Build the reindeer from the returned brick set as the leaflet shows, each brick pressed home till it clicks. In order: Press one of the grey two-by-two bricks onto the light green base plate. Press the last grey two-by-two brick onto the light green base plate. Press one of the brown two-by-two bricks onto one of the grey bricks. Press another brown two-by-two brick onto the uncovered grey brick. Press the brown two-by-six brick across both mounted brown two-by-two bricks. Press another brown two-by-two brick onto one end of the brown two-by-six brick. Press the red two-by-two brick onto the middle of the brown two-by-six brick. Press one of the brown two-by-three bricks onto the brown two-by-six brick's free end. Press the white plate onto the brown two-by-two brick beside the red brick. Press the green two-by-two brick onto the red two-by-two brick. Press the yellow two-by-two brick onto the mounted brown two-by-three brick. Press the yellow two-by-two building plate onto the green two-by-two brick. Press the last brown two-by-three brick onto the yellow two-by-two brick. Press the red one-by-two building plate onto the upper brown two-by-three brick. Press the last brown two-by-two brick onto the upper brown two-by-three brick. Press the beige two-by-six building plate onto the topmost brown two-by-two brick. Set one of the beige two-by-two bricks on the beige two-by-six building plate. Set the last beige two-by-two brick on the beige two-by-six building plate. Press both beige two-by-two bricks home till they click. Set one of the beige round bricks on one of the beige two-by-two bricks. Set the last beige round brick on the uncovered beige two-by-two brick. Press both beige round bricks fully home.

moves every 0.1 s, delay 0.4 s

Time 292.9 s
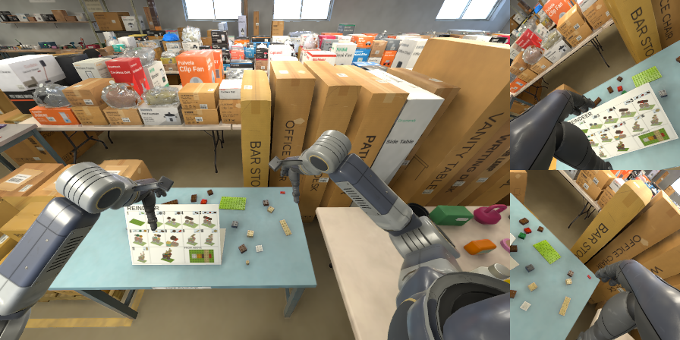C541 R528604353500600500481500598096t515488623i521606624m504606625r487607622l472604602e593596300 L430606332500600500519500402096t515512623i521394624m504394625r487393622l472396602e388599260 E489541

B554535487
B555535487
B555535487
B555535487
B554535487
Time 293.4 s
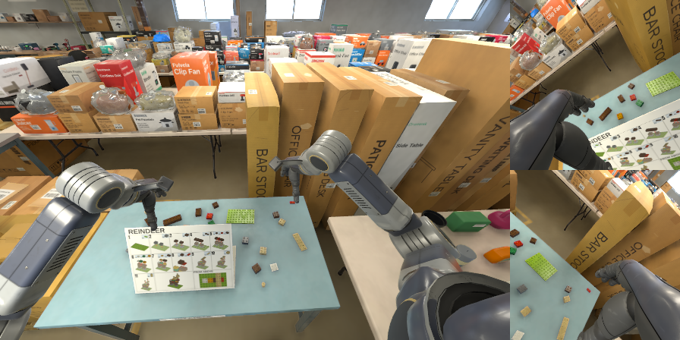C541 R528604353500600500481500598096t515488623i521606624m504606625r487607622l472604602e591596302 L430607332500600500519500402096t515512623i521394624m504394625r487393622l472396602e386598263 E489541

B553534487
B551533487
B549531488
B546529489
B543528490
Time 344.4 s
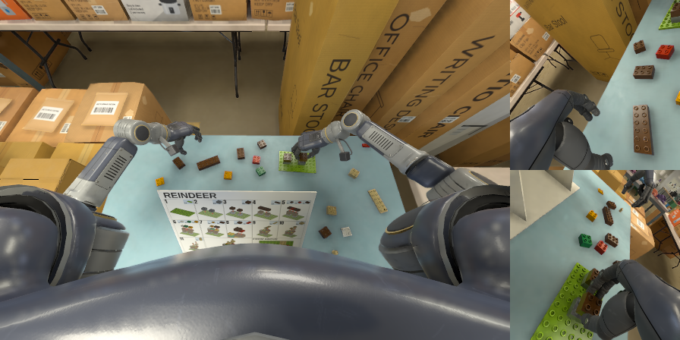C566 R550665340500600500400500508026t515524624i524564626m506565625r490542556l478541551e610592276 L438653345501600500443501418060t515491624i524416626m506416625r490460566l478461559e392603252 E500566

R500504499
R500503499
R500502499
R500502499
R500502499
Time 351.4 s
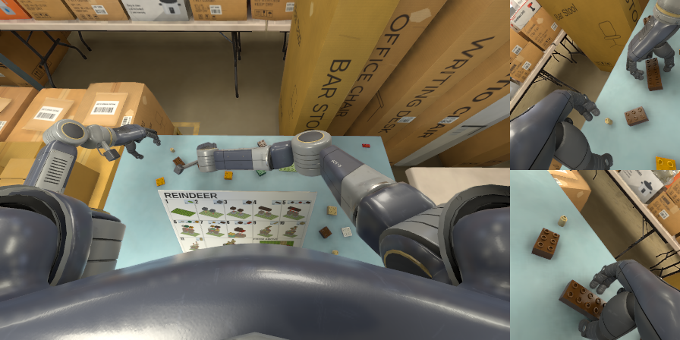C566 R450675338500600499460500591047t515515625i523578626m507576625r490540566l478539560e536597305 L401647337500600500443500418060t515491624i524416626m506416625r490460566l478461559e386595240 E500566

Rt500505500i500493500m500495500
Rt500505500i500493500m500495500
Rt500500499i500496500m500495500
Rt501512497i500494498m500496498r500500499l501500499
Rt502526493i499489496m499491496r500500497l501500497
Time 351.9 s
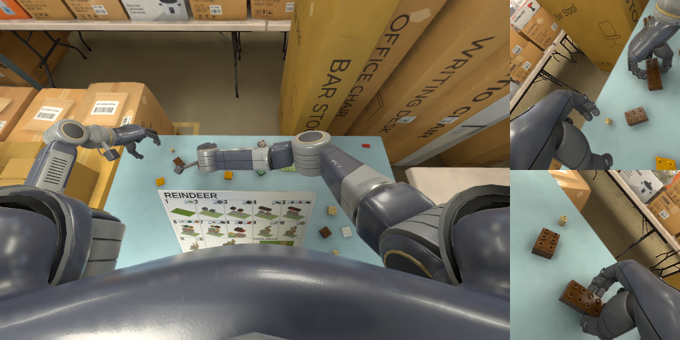C566 R450675338499600499460500591035t515520625i523570626m506570625r490540566l478539560e536598305 L401647337500600500443500418060t515491624i524416626m506416625r490460566l478461559e386595241 E500566

Rt504535488i498485494m499487494
Rr500500497
Rt504533488i497483494m499485494r500500497l501500498
R501497499l501500498
R501489499i498482494r500500497l500500498
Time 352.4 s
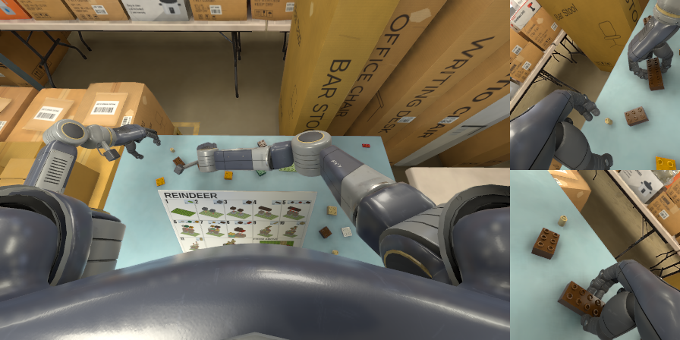C566 R450675338500600499460500591027t515523624i524565626m506565625r490540565l479539559e536598305 L401647337500600500443500418060t515491624i524416626m506416625r490460566l478461559e386595241 E500566

R501480499r500500497l500500498
R506470499500502500500e509489510
R515463500500504500500r500501498l500501498e516488512
R529467501500506500500e528493510
R542475501500507500500e538499506
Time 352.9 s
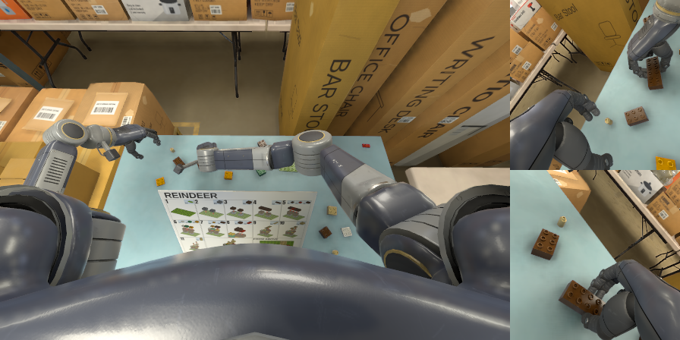C566 R450673338499600499460500591026t515525624i523565625m506565625r490540561l479539555e537597305 L401647337500600500443500418060t515491624i524416626m506416625r490460566l478461559e386595241 E500566

R549483500500507500500r500501499l500501498e543502501
R552489500500507499500e544503497
R553492501500507499500e544503493
R553494501500507500500r499501499l500501500e544502490
R552496500500508500500e543500487
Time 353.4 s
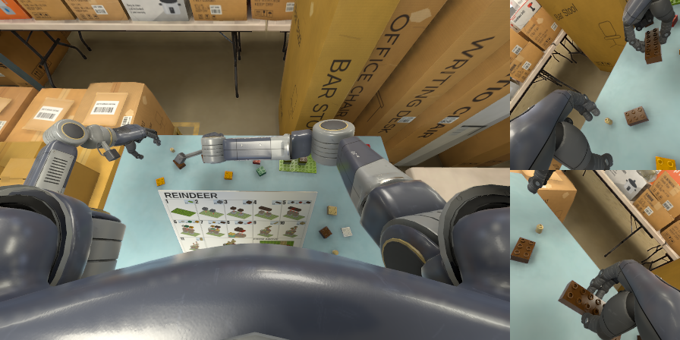C566 R459658338499600500466500594026t515525624i524565625m506565625r490540558l479540553e550593310 L401647337500600500443500418060t515491624i524416626m506416625r490460566l478461559e387595241 E500566

R552496500500508500500e542499484
R553497501499507500500e542497482
R553498501499507499500e540497479
R552499501500507499500e538495477
R552501501500507500500e537493475
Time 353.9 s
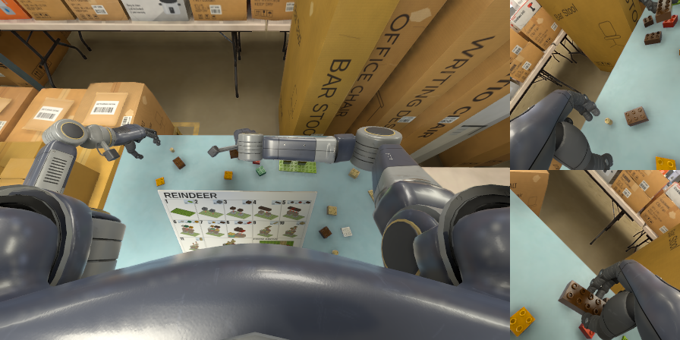C566 R488653339499600501479499598026t515525624i524565625m506565625r490542557l478542551e575595305 L401647337500600500443500418060t515491624i524416626m506416625r490460566l478461559e386595240 E500566

R552502501500507500500e535492473
R551504501500507500500e532491472
R547509500500507500500e525493473
R540514500500506499500e518496477
R526517500500505499500e508501485
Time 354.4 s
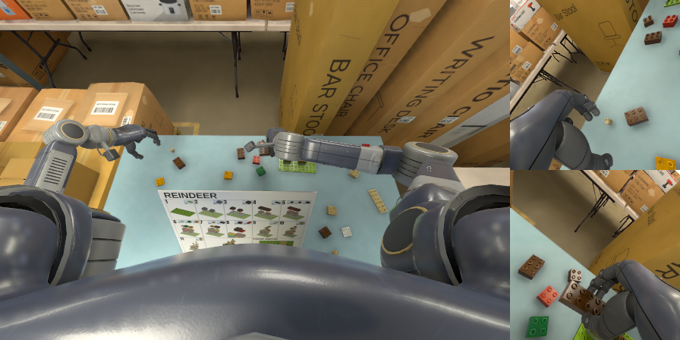C566 R519652340499600500495500600026t515525624i524565625m506565625r490542556l478542551e598592293 L400647337500600500443500418060t515491624i524416626m506416625r490460566l478461559e386595241 E500566

R512517500500504500500
R504510500
R501503499
hold
hold
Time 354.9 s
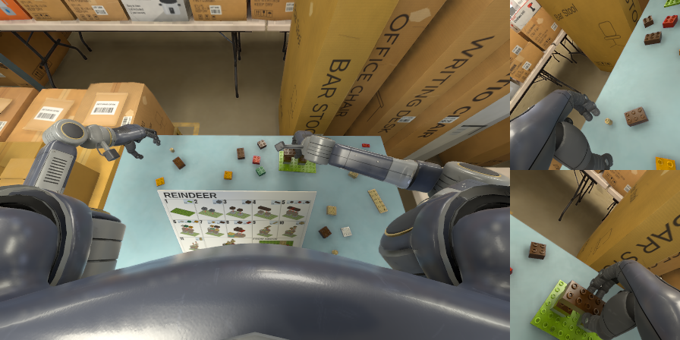C566 R542658341499600500507500600026t515525624i524565625m506565625r490542556l478542551e610590279 L400647337500600500443500418060t515491624i524416626m506416625r490460566l478461559e386595241 E500566

R500501499500499499500
R500503499501499498500
R500504499
R500503499
R501502499
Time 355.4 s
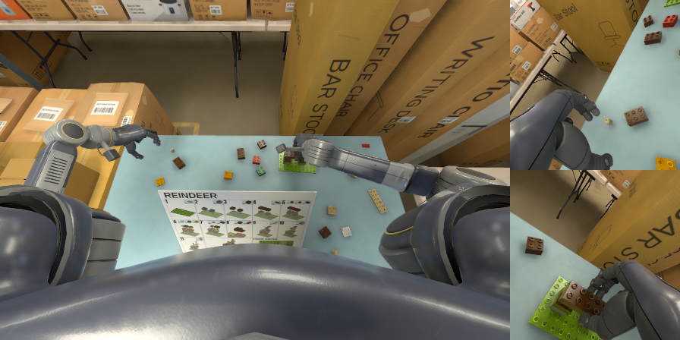C566 R543661341499600500508500600026t515525624i524565625m506565625r490542556l478542551e610591278 L400647337500600500443500418060t515491624i524416626m506416625r490460566l478461559e386595241 E500566

R501502499
R501502499
R500502499
hold
hold
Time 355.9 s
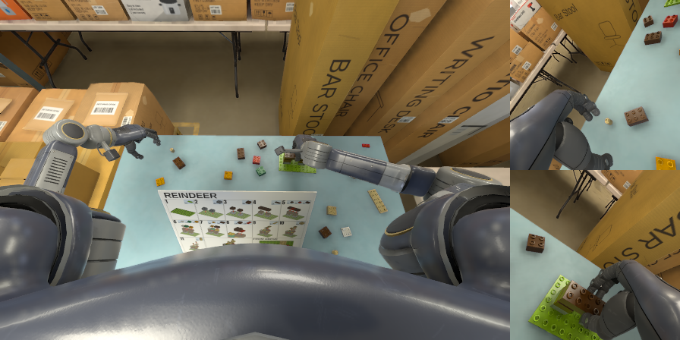C566 R543663341501600501508499600026t515525624i524565625m506565625r490542556l478542551e609592278 L400647337500600500443500418060t515491624i524416626m506416625r490460566l478461559e386595241 E500566

R500504499
R501506498
R501507498
R501508498i497481493m500484493r500501499 L501500500
R501509497
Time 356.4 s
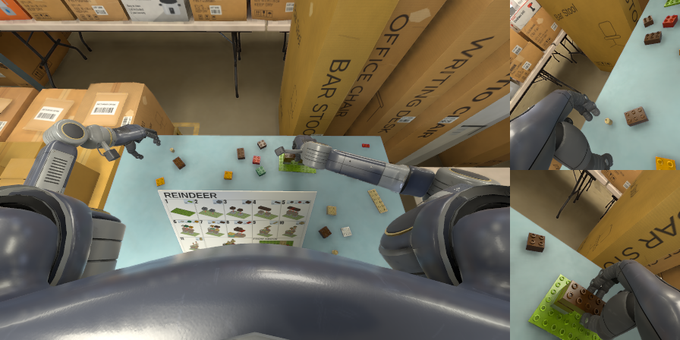C566 R543664341501600501508498600026t515525624i524565625m506565625r490542556l478542551e609593278 L400647337500600500443500418060t515491624i524416626m506416625r490460566l478461559e386595241 E500566

R501509497
hold
Ri497483494m499485494
R500507497
R500505498
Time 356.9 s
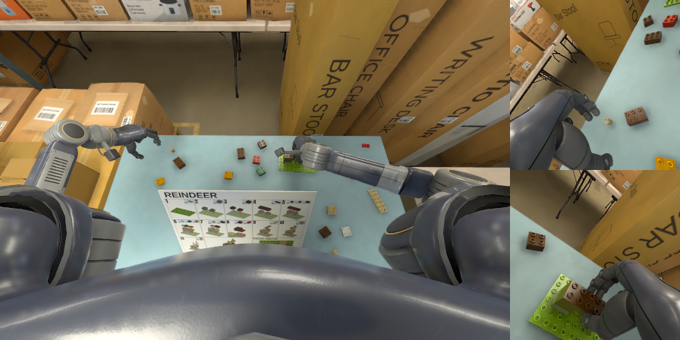C566 R543665341501600502508498600025t515525624i524565625m507565625r490543556l478542551e609594278 L400648338500600500443500418060t515491624i524416626m506416625r490460566l478461559e386595241 E500566

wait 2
R500502499t502517496i499491498m499492498
R500500499500500500500t499500500i500499500m500499500
R500500499t500499500i500501500m500501500
R501499499t500498500i500503500m500503500
R501492499t500497500i500504500m500504500e502494504
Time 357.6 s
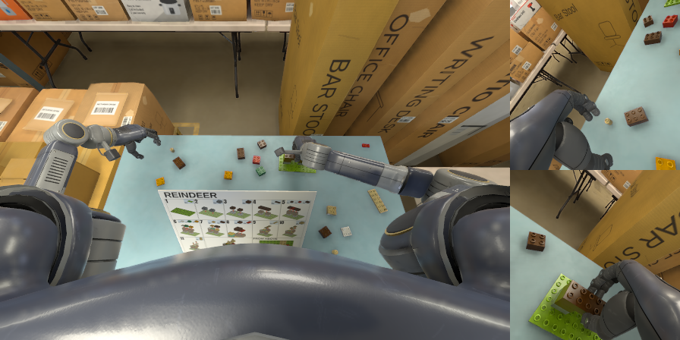C566 R543665341501600502508498600026t515525624i524565625m507565625r490543556l478542551e608594278 L400647338500600500443500418060t515491624i524416626m506416625r490460566l478461559e386595241 E500566

R499483500500499500500t500494500i500508500m500508500r500499502l500499501
R493477503500496500500t500487500i500515500m500515500r500497503l501498505
R486476507500492500500i500514500m500514500r500498506l500499503
R475485514500488500500r500499504l501499505
R465496520500485500500l501499504e482491533
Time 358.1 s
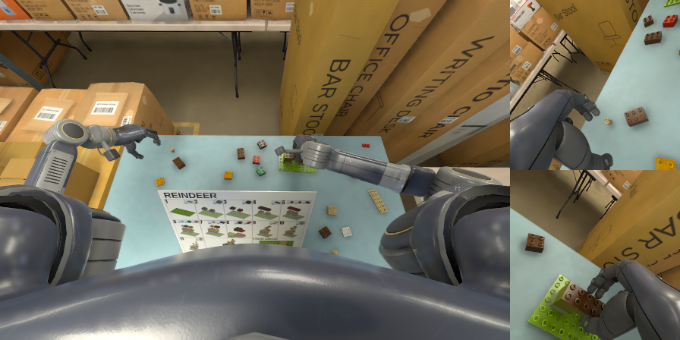C566 R543662341501600501507498600034t514521624i524569626m506569625r490543556l478542551e609592278 L400647337500600500443500418060t515491624i524416626m506416625r490460566l478461559e386595241 E500566

R460503522500484501500r500500502e477492535
R460506522499484501500r500500502l500499502
R462509522499485500500r500500502l500500502
R463512521500485501500t501501500r500500502
R470516516501486501500r500500502
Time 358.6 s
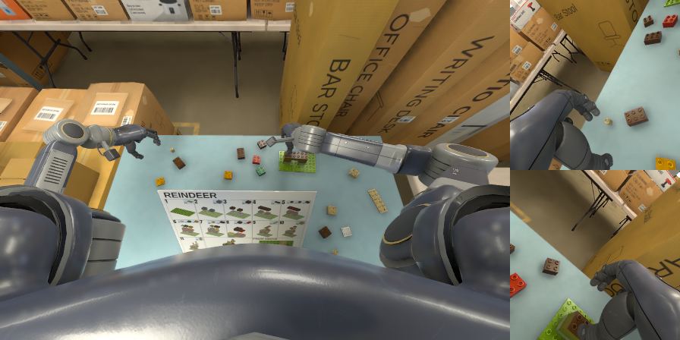C566 R529655349501600501486499599061t514509624i524584626m506585625r490540562l479539558e605587289 L400647337500600500443500418060t515491624i524416626m506416625r490460566l478461559e386595241 E500566

R479520512501488501500r500500502e478499515
R488520507500491500500e484500509
R496516503500494500500e491503503
R500510499500497501500e497503500
hold
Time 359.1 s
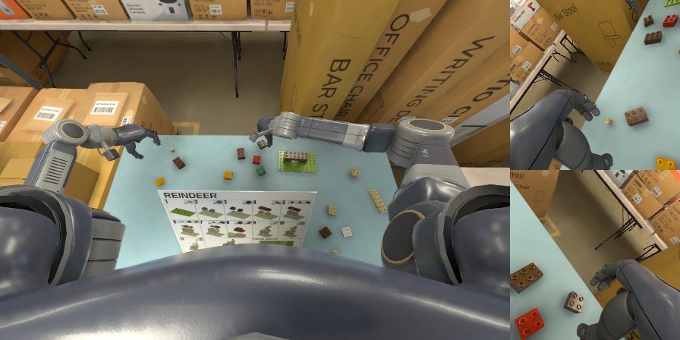C566 R511660359500600500461500592061t515509624i524584626m506585625r490540565l478539560e590585304 L400647337500600500443500418060t515491624i524416626m506416625r490460566l478461559e386595240 E500566

hold
hold
R502508500501500500500t500504500i500497500m500496500
R504516501t500505500i500496500m500495500
R503517501t500505500m500495500
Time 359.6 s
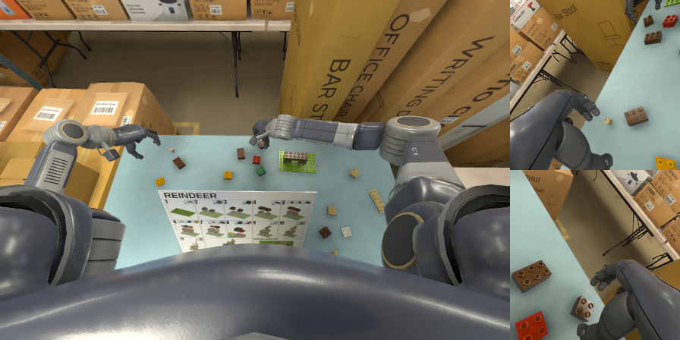C566 R507668361500600500452500588061t515509624i524584626m506585625r490540566l478539560e586586306 L400647337500600500443500418060t515491624i524416626m506416625r490460566l478461559e386595240 E500566

R502514500t500504500i500496500m500495500
R501508499t500504500i500495500m500495500
Rt500504500i500495500m500495500
Rt500504500i500494500m500495500
Rt500504500i500494500m500495500
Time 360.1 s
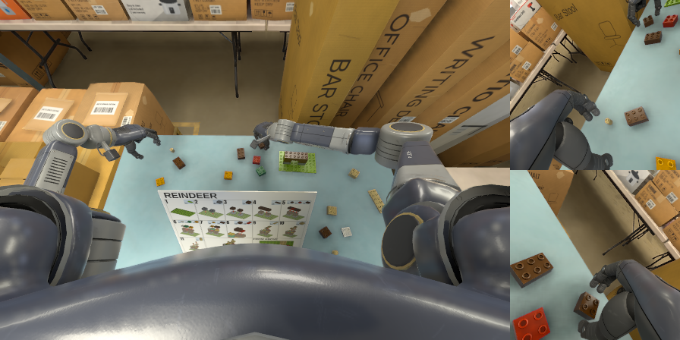C566 R508674362500600500452500588052t515514624i524581626m506580626r490540566l478539560e584589305 L400647337500600500443500418060t515491624i524416626m506416625r490460566l478461559e386595240 E500566

Rt500504500i500494500m500495500
Rt500504500i500493500m500495500
Rt500504500i500493500m500495500
Rt499504500i500493500m500494500
Rt499500500i500498500m500494500
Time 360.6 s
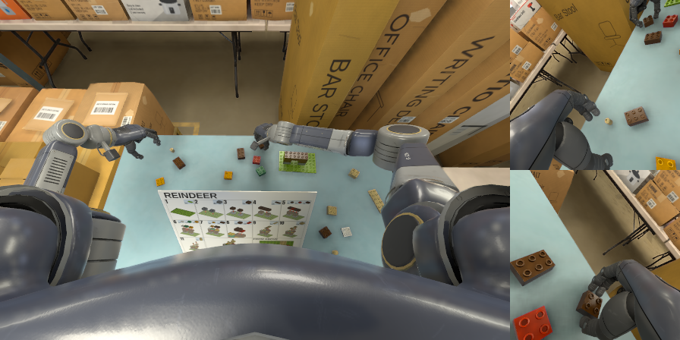C566 R508676362500600500452500588039t515519624i524573626m506572626r490540566l478539560e584590305 L400647337500600500443500418060t515491624i524416626m506416625r490460566l478461559e386595241 E500566

Rt500506499i499495499m500497499
Rt502519495i498491497m500493496r500500498l501500498
Rt503532490i498485495m499488494r500500497
Rt504534488i498484494m499486494l501500497
Rt504534488i498482494m499485494r500500497
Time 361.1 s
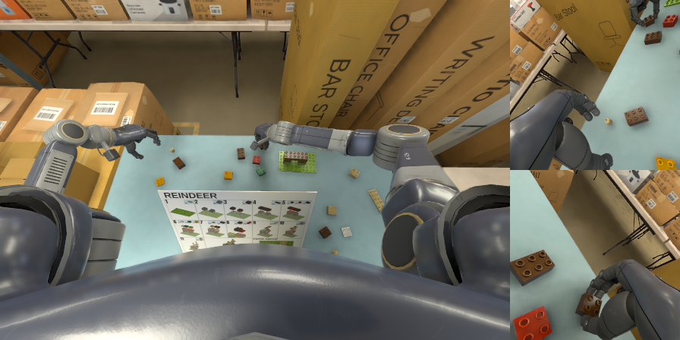C566 R508675362500600500452500588029t515521625i524565626m506565626r490540566l478539560e584590305 L400647337500600500443500418060t515491624i524416626m506416625r490460566l478461559e386595241 E500566

R501498499r500500497l501500497
R501489499
R501479499500499500500r500500497l500500498e506486506
R501469499500495500500l500500498e509474510
R502461498500490500500e512464511
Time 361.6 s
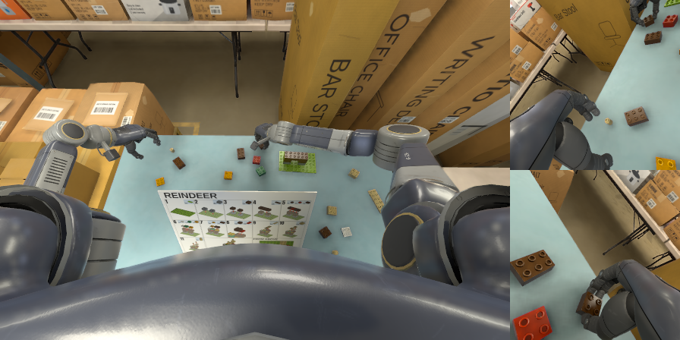C566 R508676362500600500452500588026t515524624i524564626m506565625r490540562l479539557e584590304 L400647337500600500443500418060t515491624i524416626m506416625r490460566l478461559e386595240 E500566

R502456498500485500500r500501498l500501498e512456511
R503456497499483500500e512451509
R506456494499482501500e512451505
R511459491500482501500r500501499l500501499e515457498
R520470484500482500500e523477487
